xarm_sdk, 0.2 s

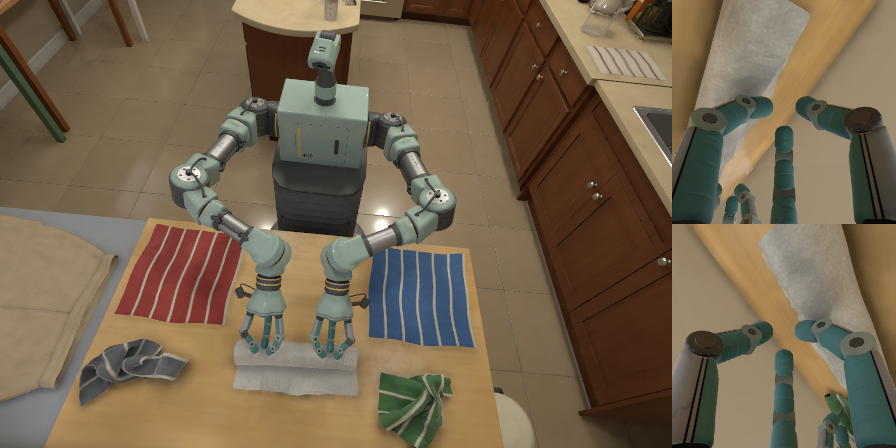R 726 -75 948, 74 0 -67, -33 87 -37, 23, tips 0 -20 146, 17 10 147, -17 10 147. L 720 89 949, 75 0 -67, 33 87 37, 24, tips 0 21 147, 17 -10 147, -17 -10 147. Base. Camera 977 58 1848, -58 1 -82, -8 99 7
right.set_servo_cartesian([725.7, -75.2, 947.9, -151.0, 40.0, -139.2])
right.set_gripper_position(139)
right.move_thumb(0.0, -19.8, 146.4)
right.move_index(17.3, 9.6, 147.0)
right.move_middle(-16.5, 9.7, 146.7)
left.set_servo_cartesian([719.9, 88.8, 948.6, 150.9, 40.2, 139.4])
left.set_gripper_position(144)
left.move_thumb(0.0, 20.6, 147.1)
left.move_index(17.3, -9.9, 146.5)
left.move_middle(-17.1, -9.7, 146.7)
base.move(0.0, 0.0, 0.0)

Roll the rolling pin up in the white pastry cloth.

right.set_servo_cartesian([724.6, -79.2, 944.3, -148.8, 41.9, -137.8])
right.set_gripper_position(140)
right.move_thumb(0.0, -19.7, 146.3)
right.move_index(17.1, 9.6, 147.1)
right.move_middle(-16.9, 9.8, 146.9)
left.set_servo_cartesian([718.8, 90.4, 944.4, 148.6, 41.9, 137.8])
left.set_gripper_position(145)
left.move_thumb(0.0, 20.4, 147.1)
left.move_index(17.0, -9.9, 146.4)
left.move_middle(-17.4, -9.7, 146.9)
